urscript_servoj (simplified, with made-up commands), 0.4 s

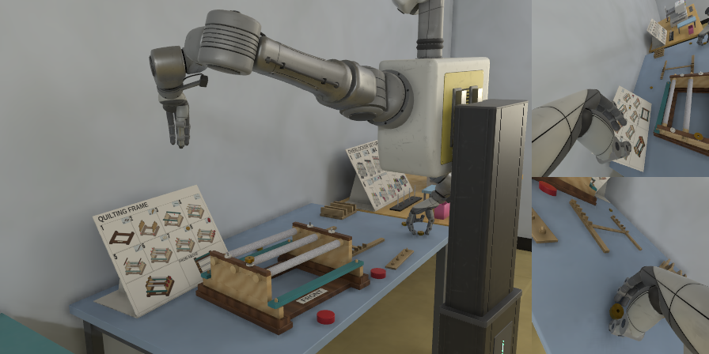R joints 9 65 -39 52 135 -39 -89, 412 -668 17, 0 0 -100, 87 49 0, 34, tips 14 25 135, 26 76 136, 7 76 136, -11 44 71. L joints 75 106 -72 121 113 -48 -12, 534 427 530, 0 0 -100, -76 64 0, 28, tips 15 -28 134, 25 -73 135, 7 -73 135, -11 -73 131. Torso joints 931. Base. Camera -599 1245 739, 69 -69 -22, -71 -70 -3
right: servoj([0.1589, 1.1267, -0.6749, 0.9026, 2.3575, -0.6865, -1.5502])
right: rq_move(171)
right: set_thumb([0.014, 0.025, 0.135])
right: set_index([0.026, 0.076, 0.136])
right: set_middle([0.007, 0.076, 0.136])
right: set_ring([-0.011, 0.044, 0.071])
left: servoj([1.3136, 1.8555, -1.2506, 2.1079, 1.9800, -0.8315, -0.2081])
left: rq_move(185)
left: set_thumb([0.015, -0.028, 0.134])
left: set_index([0.025, -0.073, 0.135])
left: set_middle([0.007, -0.073, 0.135])
left: set_ring([-0.011, -0.073, 0.131])
set_torso([0.931])
set_base([0.000, 0.000, 0.0000])

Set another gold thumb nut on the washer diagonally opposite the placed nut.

right: servoj([0.1583, 1.1280, -0.6765, 0.9053, 2.3576, -0.6839, -1.5483])
right: rq_move(199)
right: set_thumb([0.015, 0.032, 0.135])
right: set_index([0.026, 0.069, 0.136])
right: set_middle([0.007, 0.070, 0.136])
left: set_thumb([0.015, -0.028, 0.135])
left: set_ring([-0.011, -0.074, 0.131])
